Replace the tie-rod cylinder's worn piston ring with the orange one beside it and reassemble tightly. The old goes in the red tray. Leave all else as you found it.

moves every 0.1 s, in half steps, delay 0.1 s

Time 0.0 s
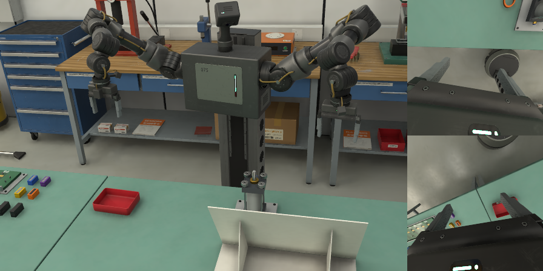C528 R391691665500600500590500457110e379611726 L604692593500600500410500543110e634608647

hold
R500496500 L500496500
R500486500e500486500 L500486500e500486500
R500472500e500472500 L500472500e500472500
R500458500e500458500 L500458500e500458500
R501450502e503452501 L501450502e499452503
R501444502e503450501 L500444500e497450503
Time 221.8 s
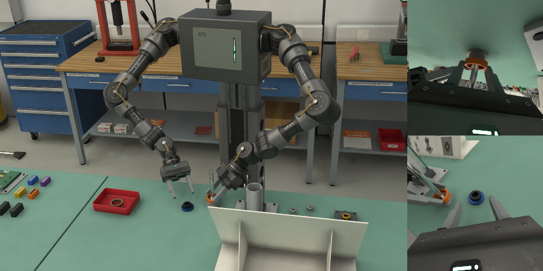C528 R467748597531550419407500464062e399678681 L492750594432568473537500407047e592667600

L500512500
hold
L500502500
hold
hold
R504506490
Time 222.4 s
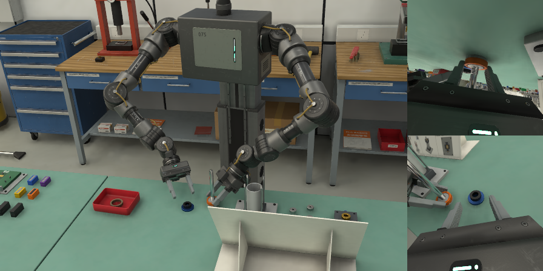C528 R467748598531550419407500464062e399678681 L492752594432568473537500407047e591669601

R510514476
R516522461
R517526458
R513524464
R510516476
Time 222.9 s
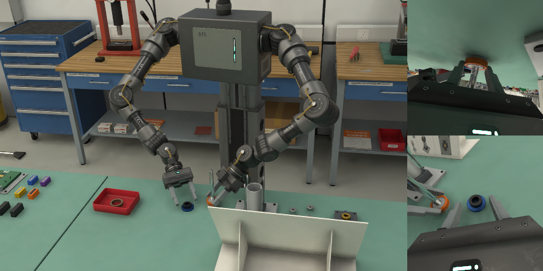C528 R469751591531550419407500464062e405680678 L492752594432568473537500407047e591669601

R505506487
R501502493
R501502497
hold
hold
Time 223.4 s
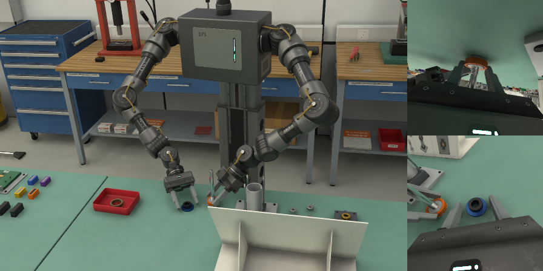C528 R471754588531550419407500464062e408682676 L492752594432568473537500407047e591669601

hold
R500500500500500500460
R500500500500500500460
R500500500500500500460
R500500500500500500460
R500500500500500500490
R500500500500500500490
R500500500500500500490
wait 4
L500502500500500500510
hold
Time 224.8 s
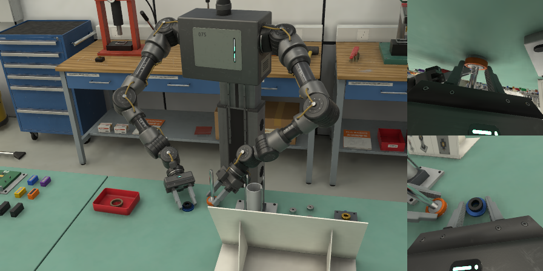C528 R471754588531550419407500464046e408682676 L492752594432568473537500407047e591669601

hold
hold
R500492500 L505492502
R500480500 L518480506
R500454500 L535466511498506494500
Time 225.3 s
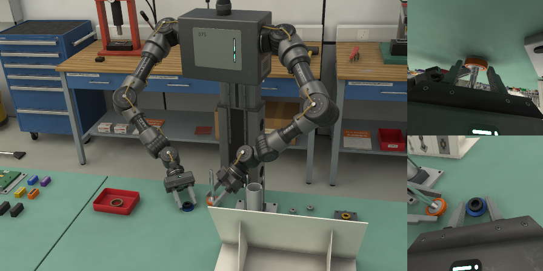C528 R471754588531550419407500464046e408682676 L492753594432568473537500407057e591669601

R503426501 L552452519492514486500
R510402502e463440485 L567438524485524474473e540418483
R517392504e467434484 L580426525481534465500
R526394504e477438482 L586418518480540458500
R534404507e488448481 L589416510482544458500
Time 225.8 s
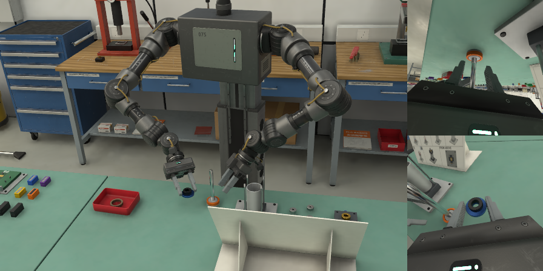C528 R472738588531550419407500464046e401671674 L503742598437574475526490404046e601654598

R547412508e499456477 L584418497484546457500
R559422512e512462471 L575422483486550458500
R566432513 L565430468488550457500
R567444515 L551436452489552459500
R562462513 L541444433492552460500e474434496
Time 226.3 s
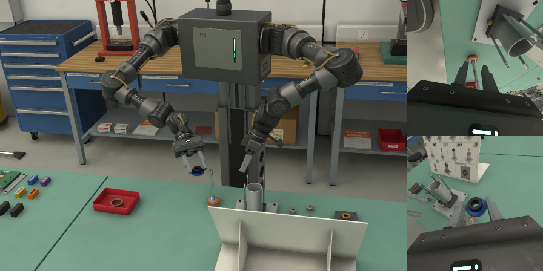C528 R484715591531550419407500464046e402661668 L524721597459590485478474406030e606627597

R548486510 L530448413494554461500e465444493
R533504506 L525450407499554461500e448450490
R516514502 L519454412502554464500e430446489
R504514500 L515462428505554465500
R501510502 L512474451506556467500
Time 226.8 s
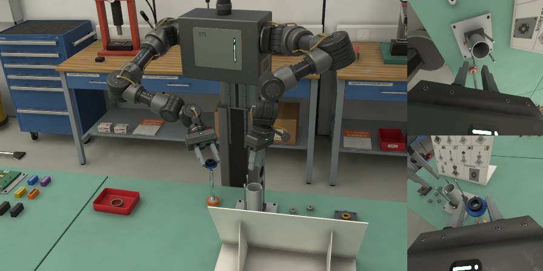C528 R494712592531550419407500464046e408661664 L532709578483598494433484427030e597613595

L509484475506546473500
R501500502 L504494490
hold
L502500499
hold
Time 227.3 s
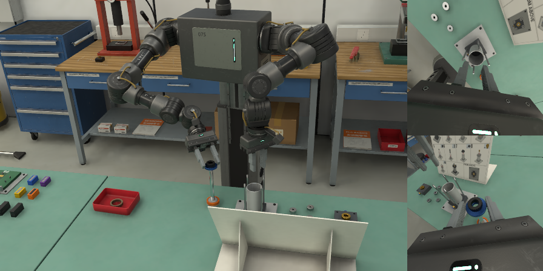C528 R494713593531550419407500464046e409662664 L534705571500600501413500450030e584607594

hold
hold
hold
R500514500
R500530500
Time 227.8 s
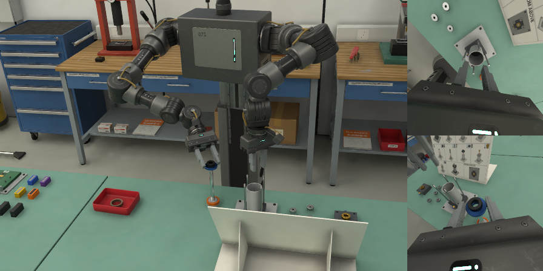C528 R494713593531550419407500464046e409662664 L534705571500600500413500450030e584607594

R501556502
R498574501
R499588503
R498588501
R501584502
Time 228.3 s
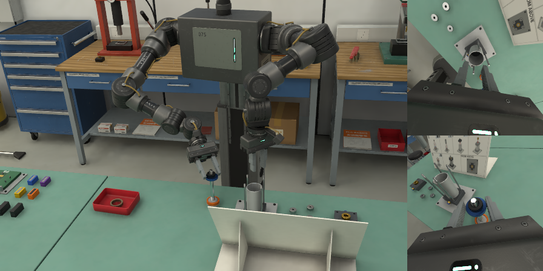C528 R494727593531550419407500464046e412669666 L534705571499600500413500450030e584607594

R501576502
R499560503
R498544501
R500532500
R500526500
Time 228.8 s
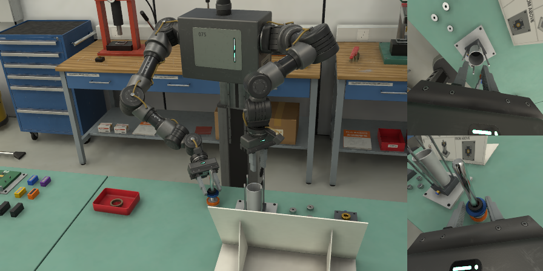C528 R494744593531550419407500464046e417679669 L534705571499600500413500450030e584607594

R498520501
R499516503
R501512502
R500508500
hold
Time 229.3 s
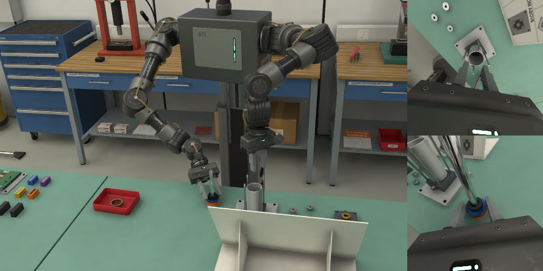C528 R494749593531550419407500464046e420682670 L534705571499600500413500450030e584607594

hold
hold
R500500500500500500510
hold
hold
hold
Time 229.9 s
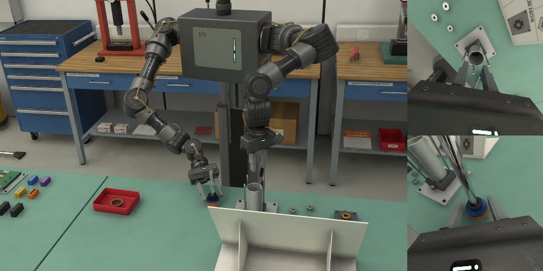C528 R494749593531550419407500464056e420682670 L534705571499600500413500450030e584607594

R500496500 L493500505499502498500
R500488500 L483502512
R499484498 L460504524500502500500
R499486498 L438506537500502500500
R499490498 L419508550500504500500
R498492501 L409510556500504500500
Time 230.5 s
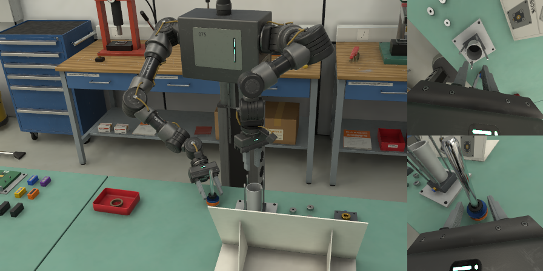C528 R495747592531550419407500464056e419681670 L527706575500600500413500451030e578608593

L404510556
L403510559500502500500
L409514556500504500500
L413518552e411512512
L431530542
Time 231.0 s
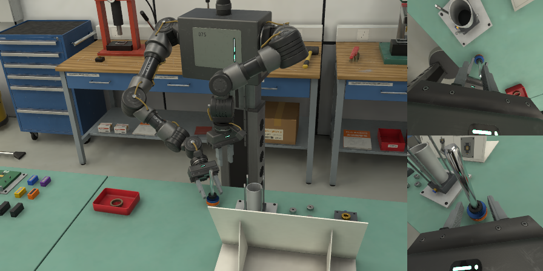C528 R494746592531550419407500464056e418680669 L504708588500600500411500454030e558610593

L450540530500502500500
L472552516
R502500499 L490556507
L499550503
L500534500
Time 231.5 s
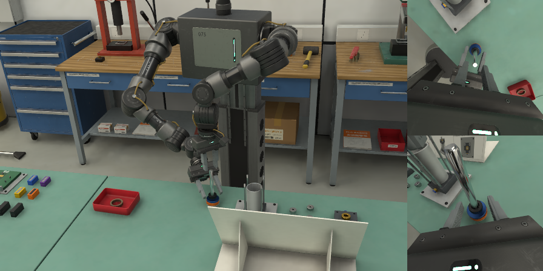C528 R494746592531550419407500464056e419680669 L493719595501600500411501455030e545617595

L500520500
L500510500
hold
hold
L500500500
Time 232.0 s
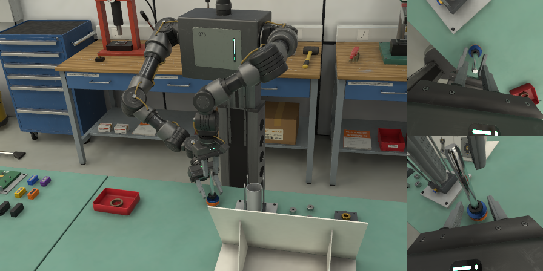C528 R494746592531550419407500464056e419680669 L493724595500600500411500455030e545621594

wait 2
R500500500500500500460 L500500500500502500470
R500500500500500500460
R500500500500500500460
R500498500500500500460
R500498500500500500469
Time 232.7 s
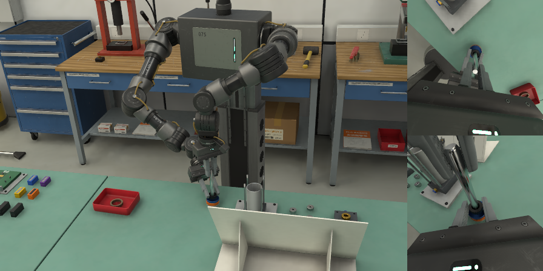C528 R494746592531550419407500464030e419680669 L493724595500600500410500456013e545621594

hold
L501498502500476500500
L501500502500432500500
L501500502500398500500
R500500500 L500500500500382500500
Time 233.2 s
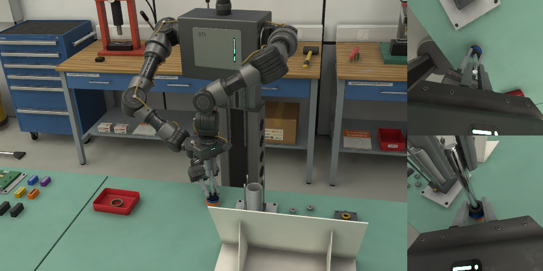C528 R494746592531550419407500464030e419680669 L493724595500600500426500433013e545623594

L500500500500382500500
L501500502500382500500
L499500503500380500500e507520497
Re500494496 L501500502500380500500
L501500502500380500500e502502499
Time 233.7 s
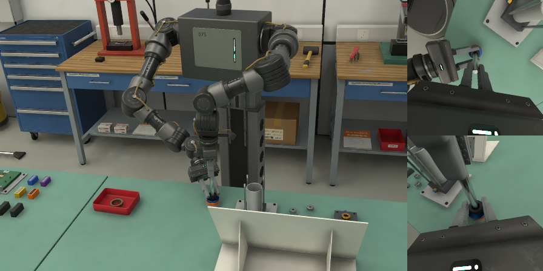C528 R495746592531550419407500464030e419681669 L493724595500600500516500401013e548629593

L501500502500382500500
L501500502500382500500e497494499
L499500503500382500500
L499500503500380500500e497496499
L499500503502380499500e497500499
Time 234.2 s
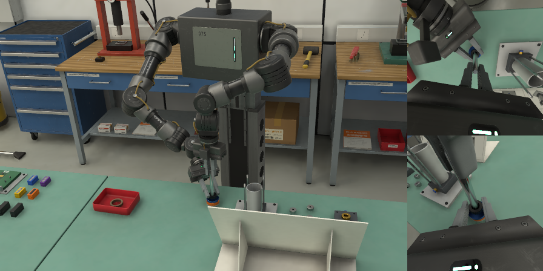C528 R494746592531550419407500464030e419680669 L493724595500600499592500460013e549629593

L499500503500382500500
L498500501500380500500e497498499
L501500502501380502500
L501500502501380502500e504498500
R500500500e502498499 L499500503503382501500e500500500
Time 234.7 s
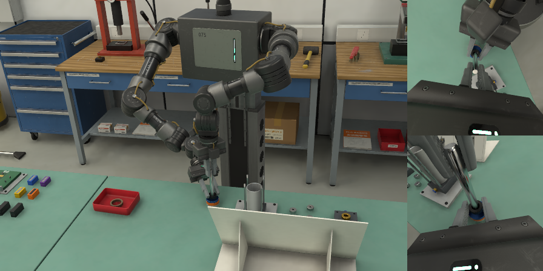C528 R494746592531550419407500464030e419680669 L493724595500600499583500555013e548630593

Re501500502 L498500501503380501500
Re500502500 L499500503503380501500e498498501
L498500501501380502500
L500500500500380500500e497496499
L500500500500380500500e497500499
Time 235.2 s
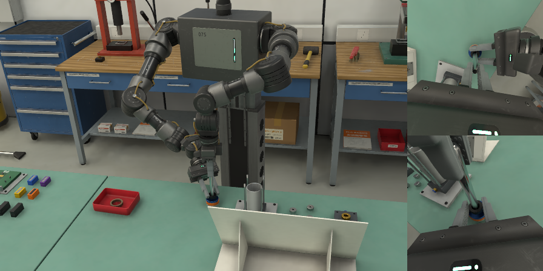C528 R494746592531550419407500464030e419680669 L493724595500600499499501600013e549630593

L500500500500380500500
L498500501501380502500
L500500500501404502500
L500500500501448502500
L500500500500484500500
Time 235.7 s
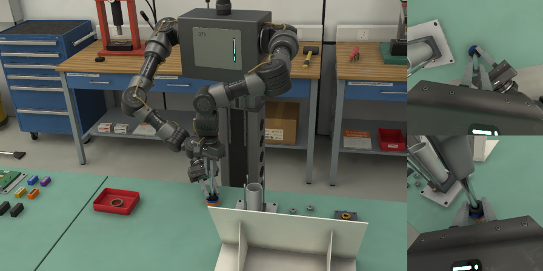C528 R494746592531550419407500464030e419680669 L493724595500600500420500561013e549633593

hold
hold
L500500500500500500510
L501500502500500500506
hold
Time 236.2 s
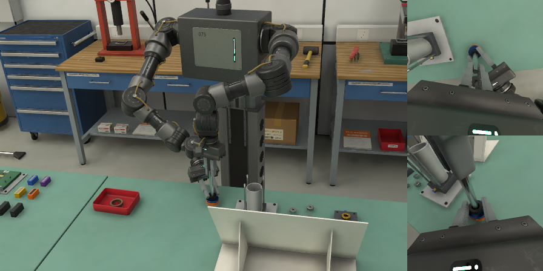C528 R494746592531550419407500464030e419680669 L493724595500600500419500558013e549633593

hold
L500498500500508500500e500494500
L500498500500546500500e496484500
L500498500500588500500
L500498500500616500500
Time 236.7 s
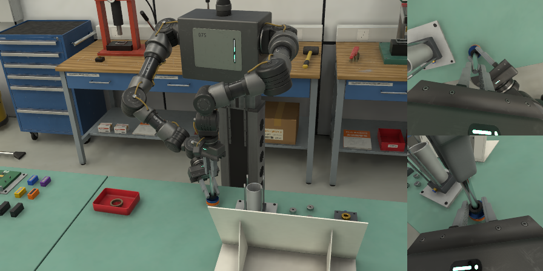C528 R494746592531550419407500464030e419680669 L493724595500600499431500572019e549632593

L501502502502622499500e490472502
L500500500500622500500
L500498500500622500500
L500498500500622500500
L500500500500624500500e487472505
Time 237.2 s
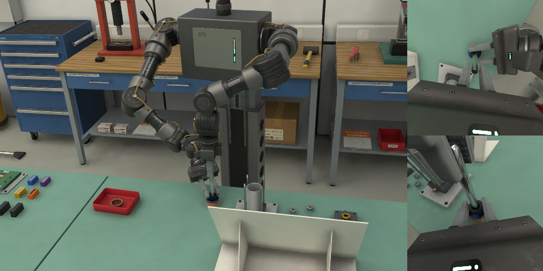C528 R494746592531550419407500464030e419680669 L493724595500600500514500599019e547626593

L498500501500622500500
L500498500500624500500
L500498500500622500500
L501500502500624500500e485474506
L501500502500624500500
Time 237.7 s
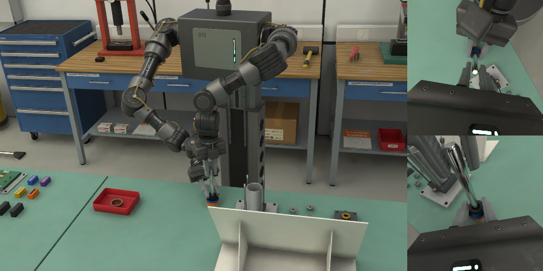C528 R494746592531550419407500464030e419680669 L493724595500600500596500529019e545620595

L500498500500622500500e491488504
L500500500500622500500e502504499
L500500500500622500500
L500500500500624500500e500502500
L500498500500624500500
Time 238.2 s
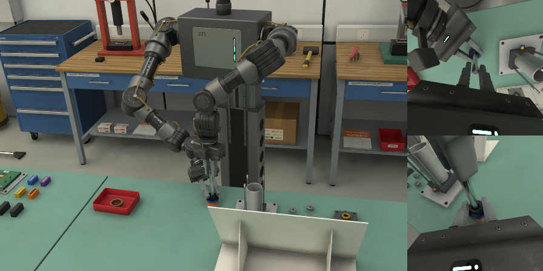C528 R494746592531550419407500464030e419680669 L493724595500600500574500433019e543617595

L500498500500622500500e504504498
L500498500500622500500
L501502502500622500500e504504498
L500500500500624500500
L501500502500622500500e507506497
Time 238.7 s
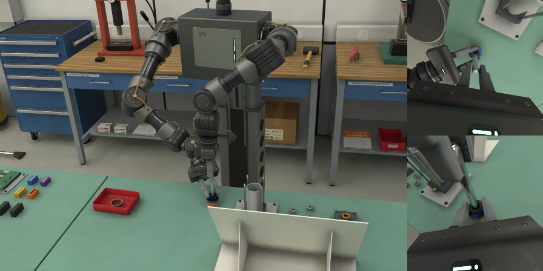C528 R494746592531550419407500464030e419680669 L493724595500600500481500402019e542617596

L500498500500616500500
L501500502502576499500
L500498500500536500500
hold
L500500500500500500481
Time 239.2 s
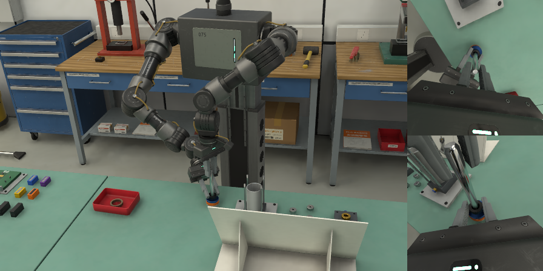C528 R494746592531550419407500464030e419680669 L493724595500600500425500434019e542616596

hold
hold
hold
L501500502500492500500
L501500502500454500500
L501500502500412500500
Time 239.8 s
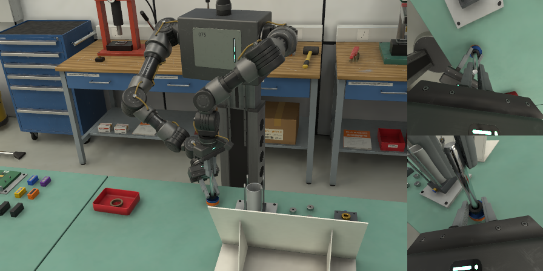C528 R494746592531550419407500464030e419680669 L493724595500600500426500433013e542616596

L500500500500384500500
L500500500500378500500
L500500500500378500500
L501500502500376500500
L501500502500378500500
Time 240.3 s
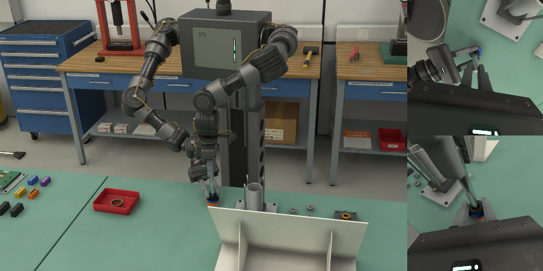C528 R494746592531550419407500464030e419680669 L493724595500600500504500400013e545623594

L501500502500376500500
L501500502500376500500
R500500500e500498500 L501500502501376502500e510522498
Re500498500 L501500502501376502500e504508498
Re502500499 L501500502503378501500e500502500
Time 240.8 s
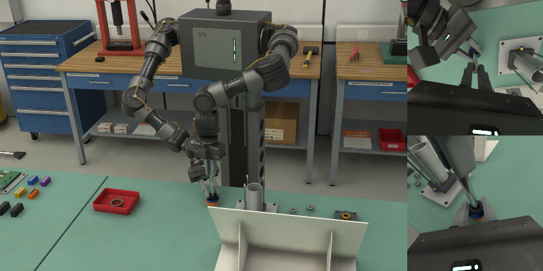C528 R494746592531550419407500464030e419680669 L493724595500600499588500452013e548629593

L499500503502376499500e497504499
L498500501500378500500e497500499
L498500501500376500500
L498500501501376502500e502498499
L501500502501376502500
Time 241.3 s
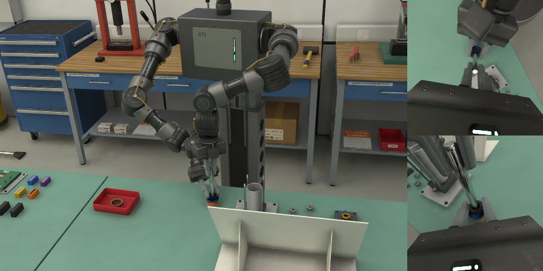C528 R494747592531550419407500464030e419680669 L493724595500600499587500550013e548630593

Re500500500 L500500500501378502500e500494500
Re500500500 L498500501500376500500e500498500
Re500500500 L498500501500376500500e498498501
Re500500500 L498500501500376500500e500500500
L500500500501376502500
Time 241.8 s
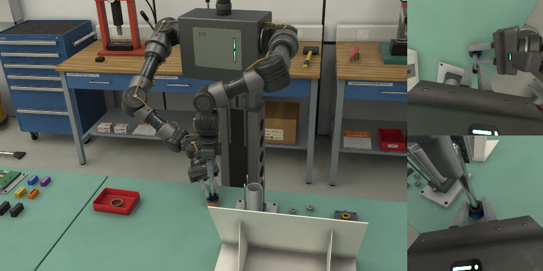C528 R494747592531550419407500464030e419680669 L493724595500600499502501600013e548630593

L500500500501378502500e508512499
L500500500501384502500
L500500500500422500500
L499500503500466500500
hold
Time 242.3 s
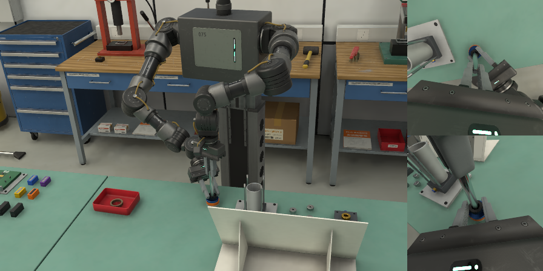C528 R494747592531550419407500464030e419680669 L493724595500600500421500561013e549633593

hold
hold
hold
L500500500501500502510
L500500500501500502506
hold
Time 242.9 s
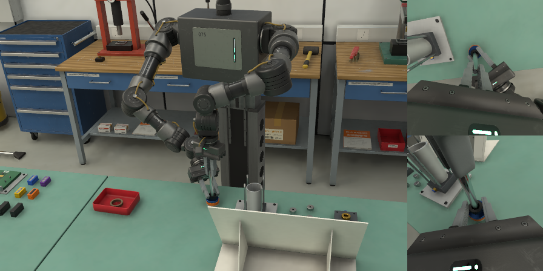C528 R494747592531550419407500464030e419680669 L493724595500600500419500558013e549633593

hold
L501500502500508500500
L501500502500546500500e496486500
L500500500500588500500e488462503
L500498500500614500500
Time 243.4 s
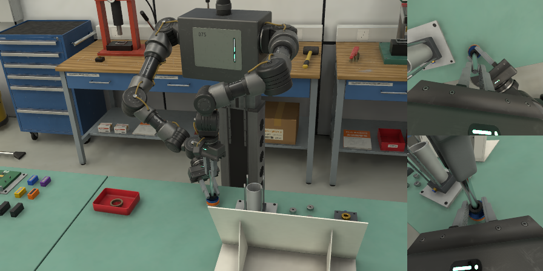C528 R494747592531550419407500464030e419680669 L493724595500600500431500572019e549632593

L501498502500620500500
L501498502500622500500
L500500500500624500500
L500500500499624498500
L500500500500622500500e485470506
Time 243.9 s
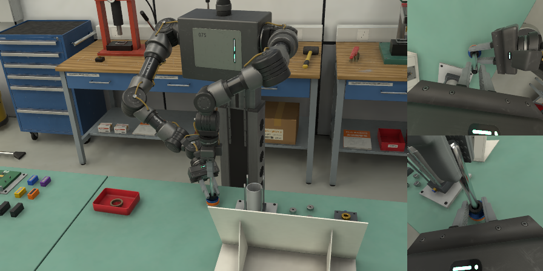C528 R494747592531550419407500464030e419680669 L493724595500600500525500597019e547625594

L499500503500624500500
L500498500500622500500
L501498502500624500500
L500498500500622500500
L501500502500622500500e494492502
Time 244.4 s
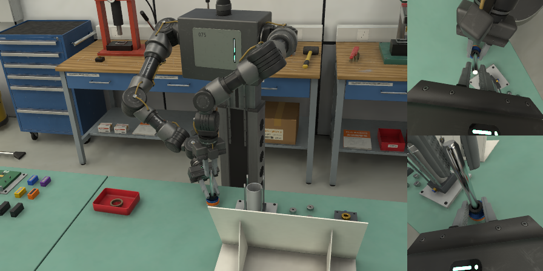C528 R494747592531550419407500464030e419680669 L493724595500600500596500529019e543619595

L500500500500622500500
L500500500500624500500e506500498
L500498500500624500500
L501500502500624500500e506504498
L500498500500624500500
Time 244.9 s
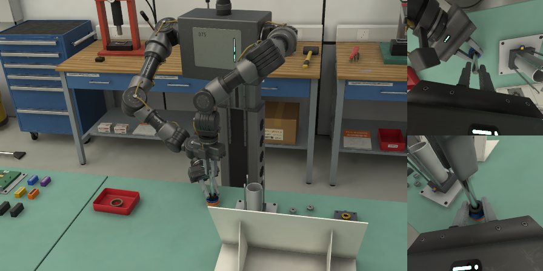C528 R494747592531550419407500464030e419680669 L493724595501600500574500433019e542617596

L501500502500624500500e509508496
L500498500500622500500
L501502502500622500500e507506497
L499498498500624500500
L500500500502624499500e506502498
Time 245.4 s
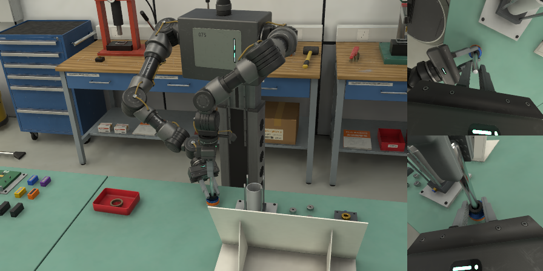C528 R494747592531550419407500464030e419680669 L493724595500600500481500402019e542617596

L500498500500616500500
L501500502500576500500
L500500500500534500500
hold
L501500502500500500481
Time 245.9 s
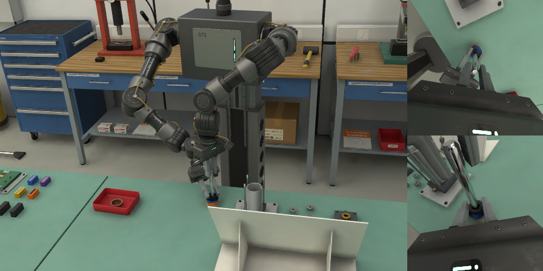C528 R494747592531550419407500464030e419680669 L493724595500600500425500434019e542616596

hold
hold
hold
L500500500500492500500
L500500500500454500500
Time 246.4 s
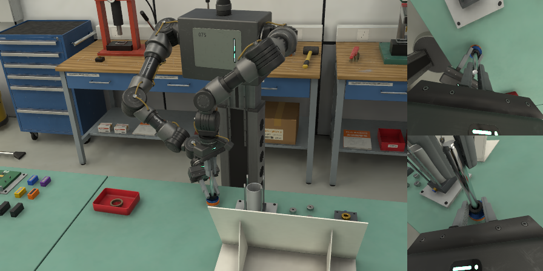C528 R494747592531550419407500464030e419680669 L493724595500600500425500434013e542616596

L500500500500412500500
L500498500500384500500
R500500500 L500500500500378500500
L501500502500378500500
L501500502500378500500
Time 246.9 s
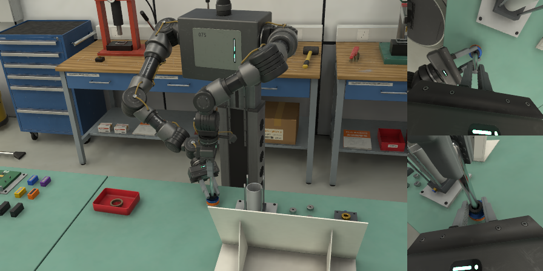C528 R494747592531550419407500464030e419680669 L493724595500600500494500400013e545621594

L501500502500378500500
L500500500500378500500
L501500502502376499500
Re501500502 L501500502502376499500e507522497
L499500503500378500500e503510501
